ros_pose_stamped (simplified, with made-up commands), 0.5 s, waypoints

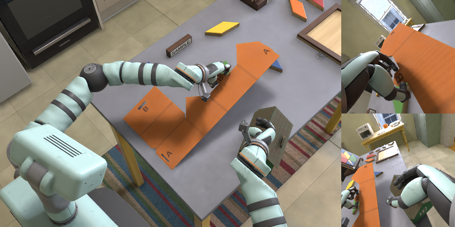R 556 -177 242, 37 80 -48, 82 -52 -24, 29, tips 12 18 105, 18 60 105, 3 60 105. L 699 44 111, 33 -3 -94, -94 10 -34, 19, tips 14 -17 91, 14 -60 91, 5 -37 55. Base. Camera 77 -411 1115, 34 41 -85, 69 -72 -7
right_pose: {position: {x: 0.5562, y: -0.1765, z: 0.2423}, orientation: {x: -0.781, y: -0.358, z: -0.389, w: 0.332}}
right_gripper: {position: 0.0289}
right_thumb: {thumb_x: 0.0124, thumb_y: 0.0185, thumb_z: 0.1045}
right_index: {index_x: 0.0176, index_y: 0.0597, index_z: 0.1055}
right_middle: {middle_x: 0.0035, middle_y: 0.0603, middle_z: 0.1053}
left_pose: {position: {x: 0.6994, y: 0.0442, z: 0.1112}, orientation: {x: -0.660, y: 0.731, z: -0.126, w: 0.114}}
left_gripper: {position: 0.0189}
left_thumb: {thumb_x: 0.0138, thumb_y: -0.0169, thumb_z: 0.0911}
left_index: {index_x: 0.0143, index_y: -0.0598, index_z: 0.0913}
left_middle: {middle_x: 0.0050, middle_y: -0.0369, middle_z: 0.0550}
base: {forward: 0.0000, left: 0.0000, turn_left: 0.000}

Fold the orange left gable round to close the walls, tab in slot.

right_pose: {position: {x: 0.5944, y: -0.1661, z: 0.2278}, orientation: {x: -0.746, y: -0.228, z: -0.477, w: 0.406}}
right_gripper: {position: 0.0288}
right_thumb: {thumb_x: 0.0123, thumb_y: 0.0182, thumb_z: 0.1045}
right_index: {index_x: 0.0176, index_y: 0.0594, index_z: 0.1057}
right_middle: {middle_x: 0.0035, middle_y: 0.0604, middle_z: 0.1054}
left_pose: {position: {x: 0.6817, y: 0.0192, z: 0.1602}, orientation: {x: -0.578, y: 0.778, z: -0.200, w: 0.147}}
left_gripper: {position: 0.0040}
left_thumb: {thumb_x: 0.0135, thumb_y: -0.0203, thumb_z: 0.0902}
left_index: {index_x: 0.0142, index_y: -0.0559, index_z: 0.0908}
left_middle: {middle_x: 0.0050, middle_y: -0.0369, middle_z: 0.0549}
